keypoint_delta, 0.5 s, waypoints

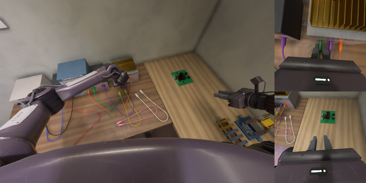R 433 489 288, -34 70 63, 88 0 48, 24. L -119 637 463, -16 87 47, 95 0 31, 12. Base. Camera 1476, 0 85 53, 100 0 0

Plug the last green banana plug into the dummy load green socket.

R500500500499500501499500501 L493498513487497503509497510 B500500500
